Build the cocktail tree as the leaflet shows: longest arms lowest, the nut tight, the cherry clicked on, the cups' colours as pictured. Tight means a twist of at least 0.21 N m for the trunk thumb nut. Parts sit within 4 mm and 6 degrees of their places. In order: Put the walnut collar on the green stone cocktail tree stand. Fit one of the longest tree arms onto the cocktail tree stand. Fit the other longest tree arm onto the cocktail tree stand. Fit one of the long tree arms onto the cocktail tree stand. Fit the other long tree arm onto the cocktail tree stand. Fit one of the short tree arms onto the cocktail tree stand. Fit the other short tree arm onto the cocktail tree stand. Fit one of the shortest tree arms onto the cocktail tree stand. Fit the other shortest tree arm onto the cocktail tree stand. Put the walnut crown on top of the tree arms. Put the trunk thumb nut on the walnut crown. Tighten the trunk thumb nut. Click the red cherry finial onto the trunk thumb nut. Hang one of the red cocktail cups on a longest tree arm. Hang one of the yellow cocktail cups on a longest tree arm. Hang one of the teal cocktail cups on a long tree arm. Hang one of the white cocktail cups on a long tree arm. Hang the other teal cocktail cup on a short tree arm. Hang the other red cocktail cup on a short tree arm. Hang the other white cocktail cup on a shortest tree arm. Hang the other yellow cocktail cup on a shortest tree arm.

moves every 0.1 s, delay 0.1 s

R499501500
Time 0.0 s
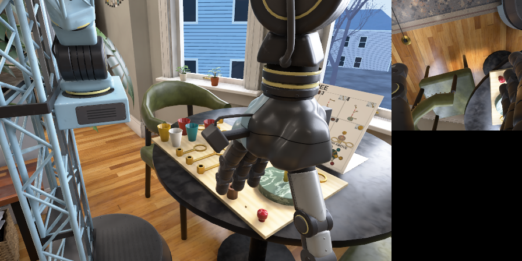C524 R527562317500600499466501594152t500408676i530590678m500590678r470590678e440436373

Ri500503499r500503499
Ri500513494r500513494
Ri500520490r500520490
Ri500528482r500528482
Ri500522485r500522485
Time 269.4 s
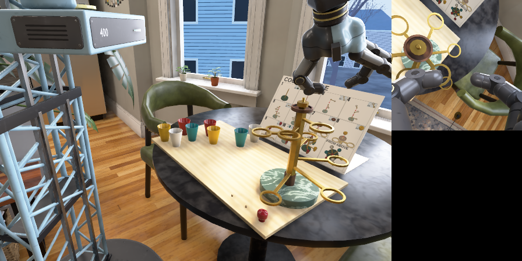C524 R585538395543585531589467467040t500467658i530625657m500531660r470624657e518416458

R501501488499500490500e495482489
R500500488499500490500e494481489
R500499488498501491500e492481489
R499498488497501491500e491479488
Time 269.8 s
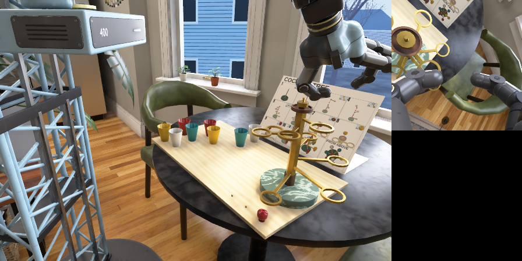C524 R587538391555578530583454468040t500467658i530625657m500531660r470624657e519406445

R498497488497501491500e490479488
R498496488496502492500e489479487
R497496488495502493500e487477487
R495495488494501493500e486477487
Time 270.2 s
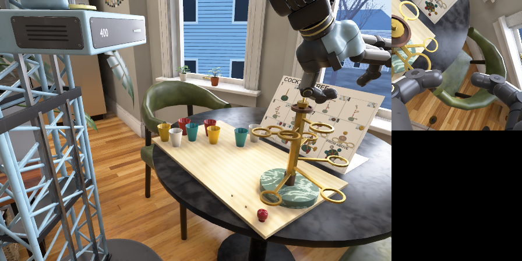C524 R587536387566571525575442469040t500467658i530625657m500531660r470624657e517396432

R494495488493501494500e485479488
R494495488492500496500e484479489
R493496488491499497500e485481491
R492498488489498498500e486484493
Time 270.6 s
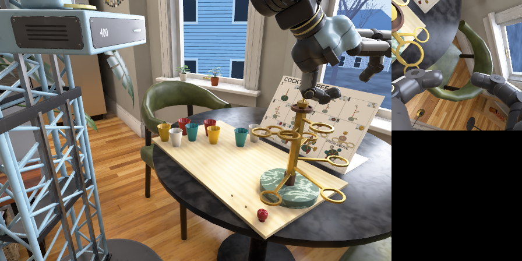C524 R585533383571568518570433475040t500467658i530625657m500531660r470624657e513389422

R492500488488497500500e487486495
R492501488488496501500e488488497
R491502488487495502500e489490498
R490504488487494503500e491491500
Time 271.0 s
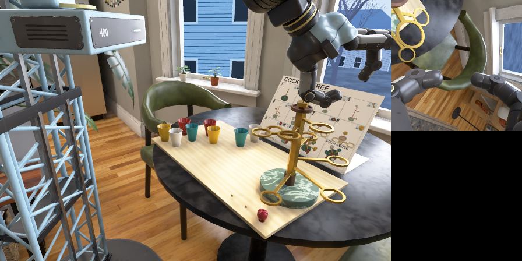C524 R583533378571570509570429490040t500467658i530625657m500531660r470624657e508382412

R490504488487493504500e492493501
R490506489486492505500e494494503
R490506489486491506500e494495504
R489506490487490506500e495496505
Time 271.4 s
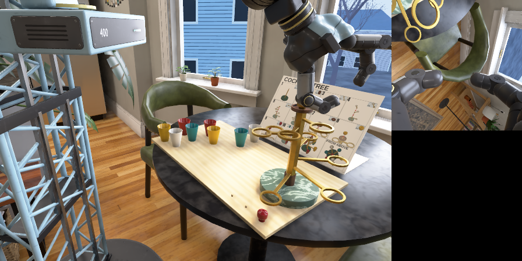C524 R578535373566575501574434516040t500467658i530625657m500531660r470624657e503377402

R489506490487490507500e496497505
R489505490488490507500e496496505
R488505491488489507500e497497506
R488505492489488508500e498498507
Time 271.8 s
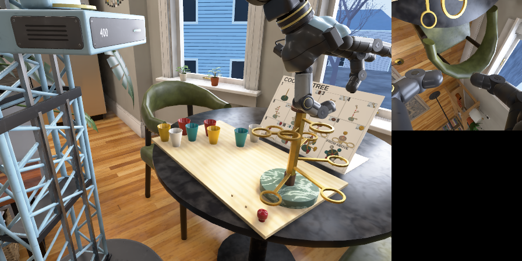C524 R574537370561579496575445536040t500467658i530625657m500531660r470624657e501374397

R488504492489488508500e498497508
R488503493490488508500e498498508
R487503494491488508500e499498509
R487502494491487508500e500498510
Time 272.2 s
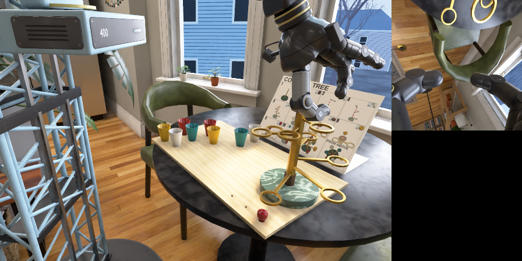C524 R569539368552585493570463560040t500467658i530625657m500531660r470624657e496371390

R487502495492487508500e500498511
R487502496492487508500e500499511
R487501496493487508500e501499512
R486500496494487509500e502499514
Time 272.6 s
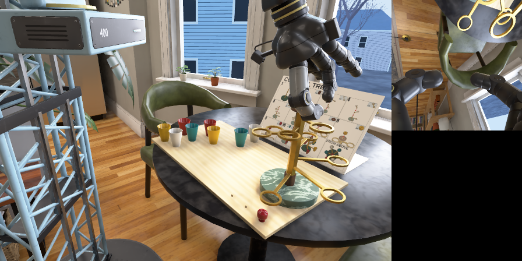C524 R563539367544590491560479577040t500467658i530625657m500531660r470624657e492369385

R487499496494487509500e503499515
R487499497495487508500e503500515
R487499498496486508500e504500516
R487499498496486508500e505500517
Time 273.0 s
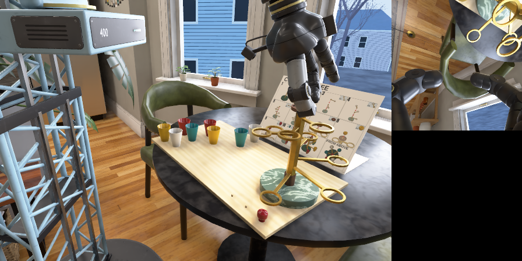C524 R558539367536593490547491588040t500467658i530625657m500531660r470624657e488367382

R487498499497487507500
R487498500497487507500
R487498499498487507500e507500518
R488497501498487507500e507500517
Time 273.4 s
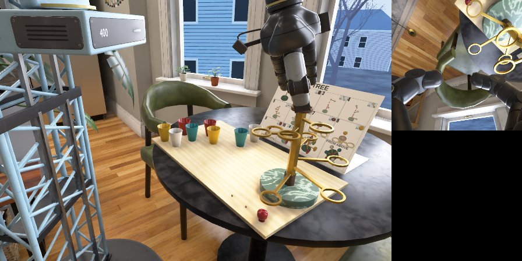C524 R552538368527596491527502596040t500467658i530625657m500531660r470624657e484365378

R487497501499486507500e506500517
R488496500499487507500
R489496501500488506500
R489497501500488506500e509500518
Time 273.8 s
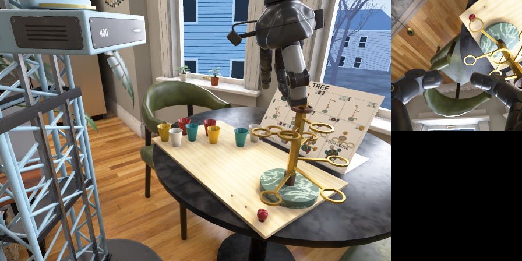C524 R548536369520598492509506599040t500467658i530625657m500531660r470624657e481364376

R488497500500488506500e510501519
R489496501500489505500e510500519
R490496501500489504500e509500517
R491496501501490504500e510501517
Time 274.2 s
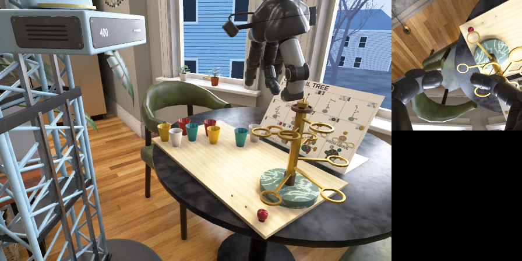C524 R543534370514599494489507599040t500467658i530625657m500531660r470624657e477362375

R491497501501490505500e510502517
R491496501501490504500e511502516
R491496501501491504500e511501516
R492496501501492504500e512501515
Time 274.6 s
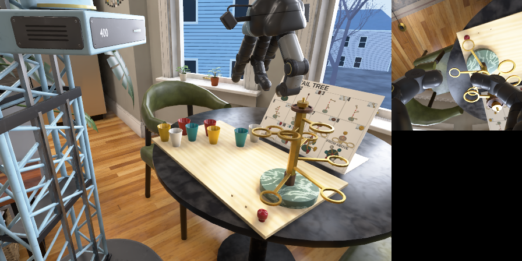C524 R540532372509600496476506597040t500467658i530625657m500531660r470624657e475362374

R493497501501492503500e512502515
R493497500502493503500e511502515
R493497500502494503500e512503515
R494497500501494502500
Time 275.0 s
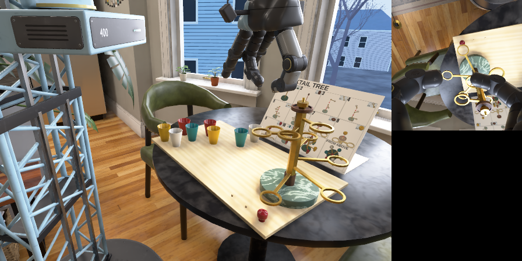C524 R537531373504600498465503594040t500467658i530625657m500531660r470624657e473361374

R495498500501494502500
R494499500501495502500
R495499499501496502500
R496498499501497501500
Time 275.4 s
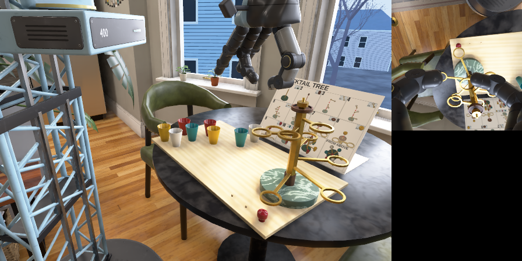C524 R535529374501600499457502590040t500467658i530625657m500531660r470624657e471360373

R496499499501497501500
R497499499501498501500
R498500499501498501500
hold
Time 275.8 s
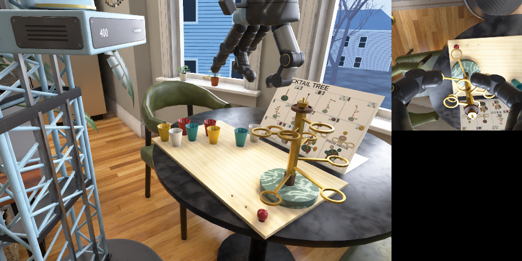C524 R534529374500600499454501589040t500467658i530625657m500531660r470624657e470360373

R498500498
hold
hold
hold
R499509497
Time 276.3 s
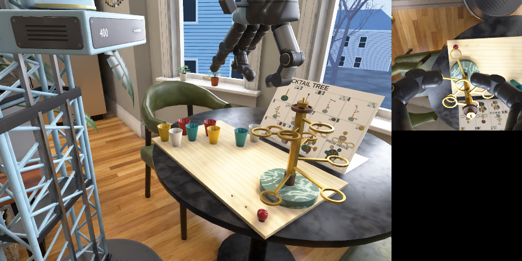C524 R534529374500600500453500588040t500467658i530625657m500531660r470624657e470360373

R499518498
R499532498501500500500
R500543498
R499552498
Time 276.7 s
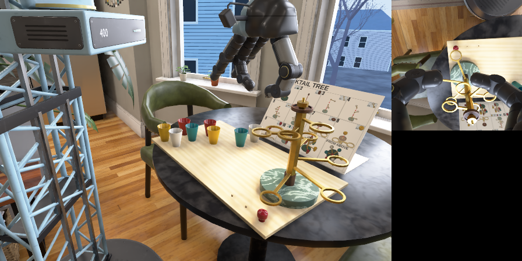C524 R534536374500600500454500589040t500467658i530625657m500531660r470624657e477364370

R500555498
R500556499
R500556498
R499557498
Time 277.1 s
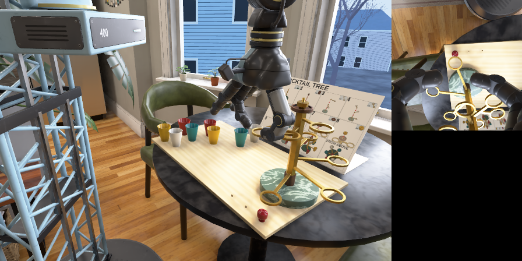C524 R534559374499600501454499589040t500467658i530625657m500531660r470624657e498379366

R499557498
R500556498
R500556498
R500553498
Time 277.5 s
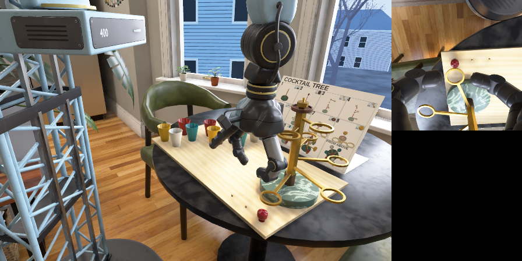C524 R535586374499600501454499589040t500467658i530625657m500531660r470624657e522405368

R500548498499501499500
R499536499
R499524499500500499500
R499511498
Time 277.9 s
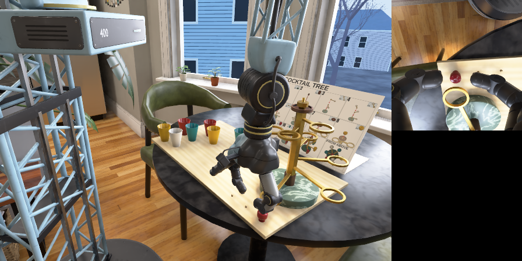C524 R535603374500600500454500589040t500467658i530625657m500531660r470624657e530418371

R499504498
hold
hold
R499505497
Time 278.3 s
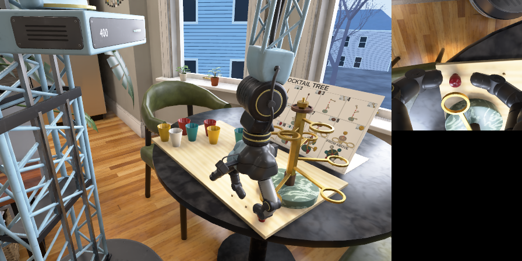C524 R535606374500600501454500589040t500467658i530625657m500531660r470624657e532421371

R499511497
R500519498e515519524
R502523500e517523526
R507522501e516521527
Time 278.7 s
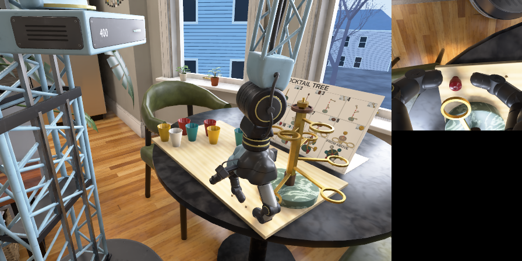C524 R535610374500600501454500589040t500467658i530625657m500531660r470624657e534425370

R510518503e515517530
R514512506e513512532
R516508507
R515506506
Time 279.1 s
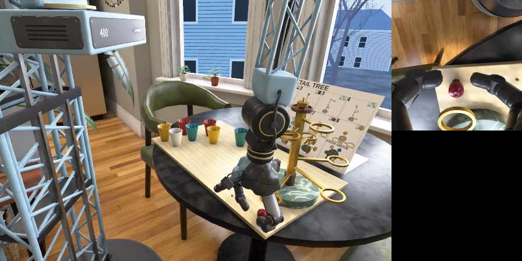C524 R541618377500600501454500589040t500467658i530625657m500531660r470624657e537433373

R513505504
R509503503
R505502501
R502501500
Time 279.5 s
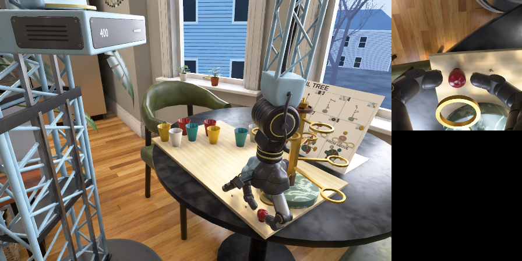C524 R545619379500600501454500589040t500467658i530625657m500531660r470624657e538434374

R500501499
hold
hold
Rt500504500m500496500
Rt500506500m500495500
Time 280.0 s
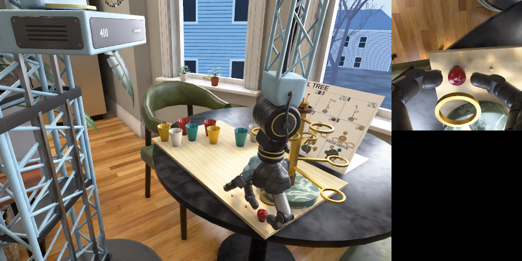C524 R546619380500600500454500589040t500467658i530625657m500531660r470624657e538434375

Rm500495500
Rt500504500m500495500
Rm500495500
Rt500502500m500495500
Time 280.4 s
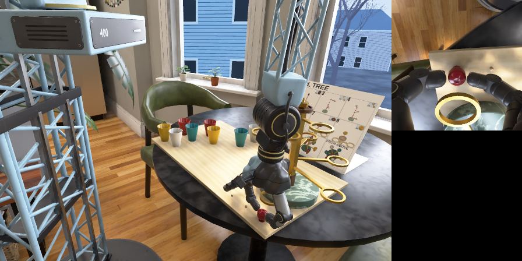C524 R546619380500600501454500589029t500473658i530625657m500525660r470624657e538434375

Rt500503500m500495500
Rt500504500m500495500
Rt500504500m500495500
Rt500502498m500496498
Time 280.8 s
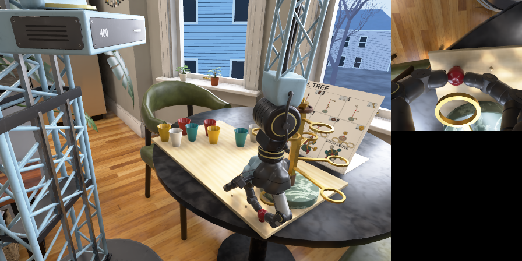C524 R546619380500600501454500589021t500475659i530625657m500520661r470624657e538434375

Rt500507496i500496503m500487493r500495505
Rt500512493i500493506m500479487r500493506
Rt500514492i500493506m500477485r500493506
Rt500515492i500492506m500475485r500492506
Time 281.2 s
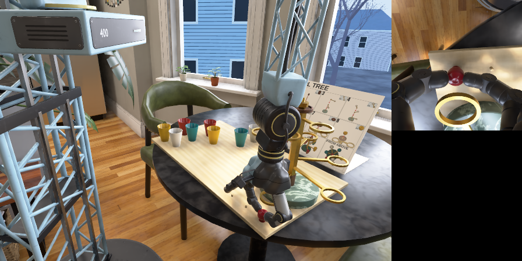C524 R546619380500600501454500589019t500476658i530620661m500519660r470620661e538434375

Ri500492506r500492506
Ri500492506r500492506
Ri500492505r500492505
Ri500492505r500492505
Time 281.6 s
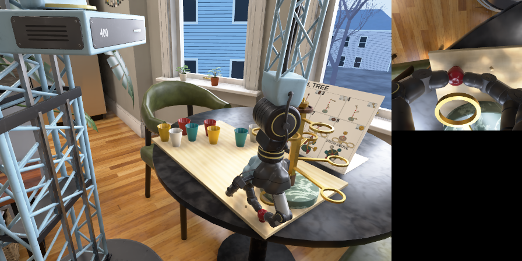C524 R546619380500600501454500589019t500476658i530610669m500519660r470610669e538434375

R499500498i500493505r500492505
R499498498i500492504r500492504
R496495497i500495503
R491493495i500500499r500496502
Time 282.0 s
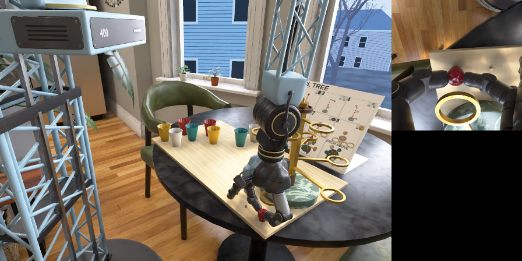C524 R546618380500600501454500589019t500476658i530601674m500519660r470601674e538434375

R486493492i500498501r500495502
R480495489
R479492488
R481485490
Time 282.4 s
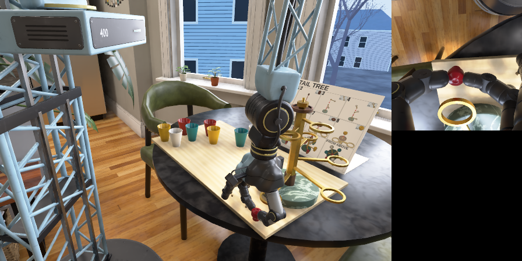C524 R540615376500600500454500589019t500476658i530599675m500519660r470595676e536431373

R488474495
R495462499
R502453504500499501500
R507448508500498501500
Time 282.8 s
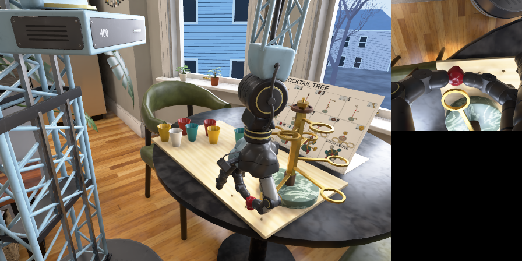C524 R536599376501600500454500589019t500476658i530598675m500519660r470595676e529415371

R510447511500498501500
R511447513500498500500
R512448514500498500500e478457533
R515450516501498501500e478462533
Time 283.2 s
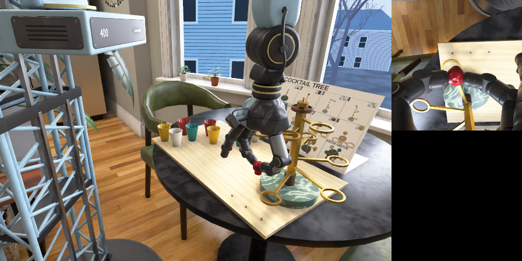C524 R540579381501600500451501587019t500476658i530598675m500519660r470595676e519398374

R519453519501498501500e481468533
R523456523501498500500
R527459525
R531463526
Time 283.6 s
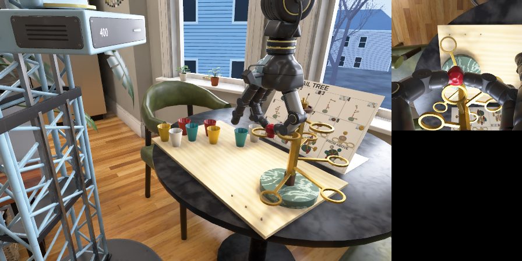C524 R550556392501600500449500586019t500476658i530598675m500519660r470595676e503379381

R535466526501501501500
R537468526501502501500
R537470525500503500500
R535472523500503500500
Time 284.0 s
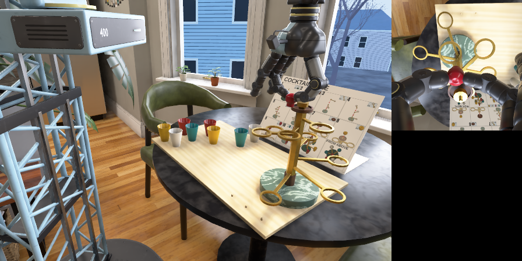C524 R563544403500600500451500587019t500476658i530598675m500519660r470595676e499375385

R529477520500503500500
R520484513
R510492506501501500500
R503497501
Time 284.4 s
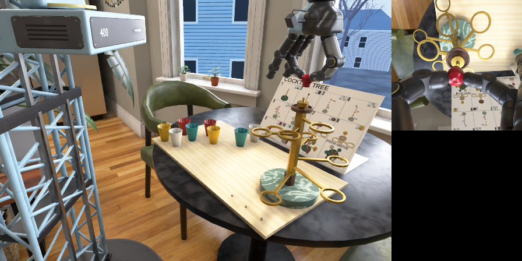C524 R574535412500600500454500589019t500476658i530598675m500519660r470595676e498373391

hold
hold
R499504498500500499500
R499507498t500514493i500499500m500474484
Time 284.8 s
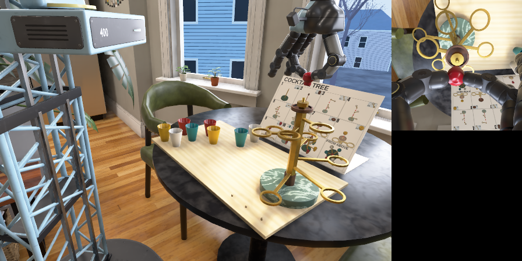C524 R574534412500600500454500589019t500476658i530598675m500519660r470595676e498373391

R498511499
R498514499
R498515499i500498501
R498513499
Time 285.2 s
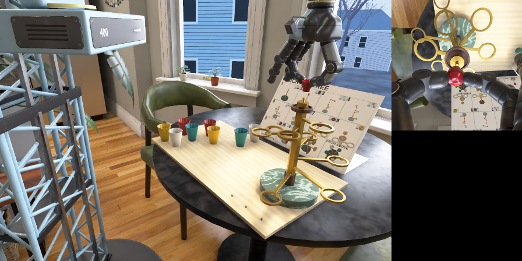C524 R574539412500600500454500589019t500476658i530597675m500519661r470595676e501375391

R498510499
R498508498
R498507498
R499507498
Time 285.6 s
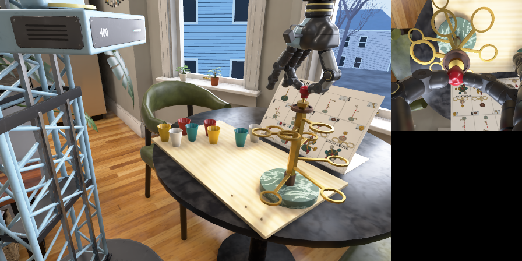C524 R574543413500600500454500589019t500476658i530595676m500519661r470595676e504378392

R499507498
R499506498
R499507497
R499509497
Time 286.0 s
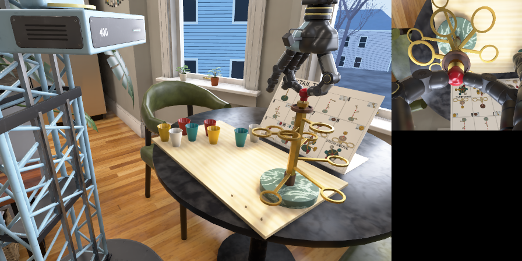C524 R574545413501600500454500589019t500476658i530595676m500519660r470595676e505379392

R499509497t500515492i500499500m500475485
R499509497
hold
hold
R499507498e518516520
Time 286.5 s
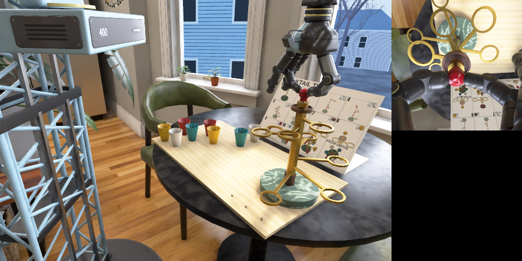C524 R574545413501600500454501589020t500477657i530594677m500520660r470595676e506379392

R499506498e517515520
R499503498e516513518
R499501497e515511517
R499499497e515511517
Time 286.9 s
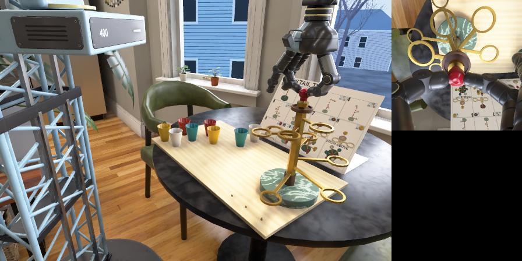C524 R574545413500600500454500589019t500477657i530594677m500520660r470595676e505379392

R499498498e514511517
Re514511517
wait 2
Rt500508496m500486493
Rt500500499m500499500
Rt500499500m500501500
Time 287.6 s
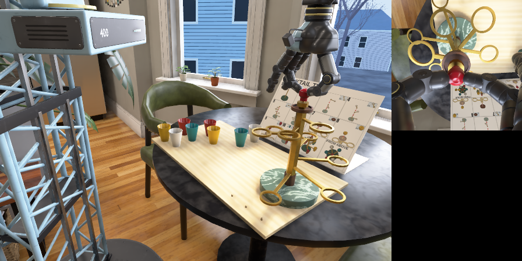C524 R574545413500600500454500589019t500477658i530594677m500519661r470595676e505379392

hold
Rt500499500m500501499
Rt500498500
Rt500495500i500502499m500505499r500502499
Rt500492500i500515492m500509499r500515492
Rt500492500i500520489m500509499r500517491
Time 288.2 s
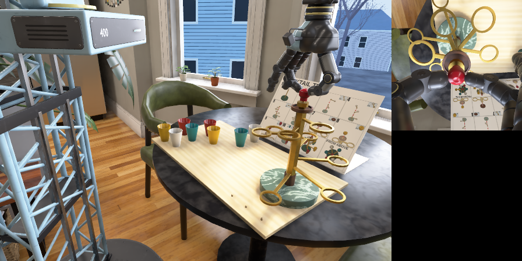C524 R574545413500600500454500589024t500475657i530594676m500522661r470595676e505378392

Ri500522486r500516490
Ri500516489m500502500r500515489
Ri500511491r500513490
Rt500500501
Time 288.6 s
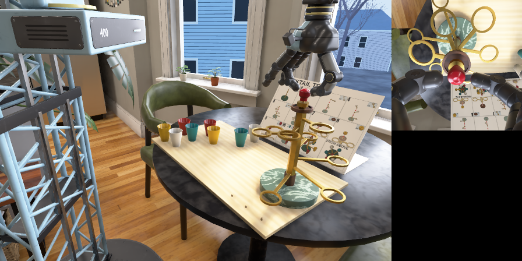C524 R574545413500600500454500589040t500467657i530618663m500531660r470614665e505378392

Ri500502498r500506496
Ri500505496
Ri500505496
Ri500504496
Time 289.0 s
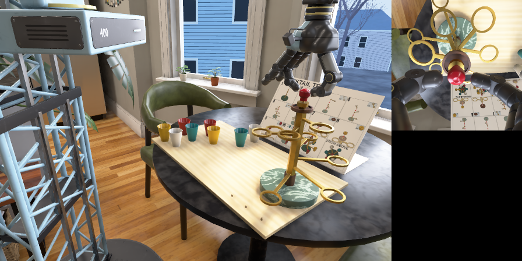C524 R574545413500600500454500589040t500467658i530621661m500531660r470625657e505379392

Rr500502498
Ri500502498
R499498498i500503497
R499495498
